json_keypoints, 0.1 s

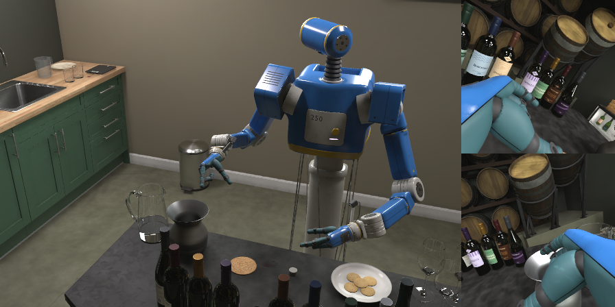R 426 -349 227, 63 58 -51, 73 -67 14, 72, tips 15 -12 123, 16 105 124, 6 44 74. L 586 38 178, -3 -96 -28, -100 5 -8, 51, tips 15 -2 125, 15 -93 126, 6 -44 74. Base. Camera 1914 236 1127, -85 -30 -44, -33 94 0
{"right": {"points": [349.6, -418.2, 288.0, 392.4, -317.7, 220.2, 459.2, -379.5, 233.0], "thumb": [15.2, -12.3, 123.0], "index": [15.7, 105.5, 123.8], "middle": [6.3, 43.7, 74.2]}, "left": {"points": [589.8, 153.0, 212.2, 551.3, 39.8, 175.3, 621.7, 36.0, 181.3], "thumb": [15.0, -2.4, 124.8], "index": [14.8, -92.6, 125.8], "middle": [6.1, -43.6, 74.4]}, "base": [0.0, 0.0, 0.000]}

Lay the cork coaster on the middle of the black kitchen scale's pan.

{"right": {"points": [375.4, -397.3, 288.5, 405.2, -303.3, 206.2, 477.2, -357.7, 221.0], "thumb": [15.0, -12.0, 123.1], "index": [15.8, 105.6, 124.2], "middle": [6.3, 43.8, 75.0]}, "left": {"points": [589.6, 149.3, 210.8, 549.5, 40.6, 164.7, 616.7, 34.7, 169.7], "thumb": [15.1, -4.5, 124.4], "index": [14.8, -90.5, 125.4], "middle": [6.1, -43.9, 74.7]}, "base": [0.0, -0.3, 0.000]}
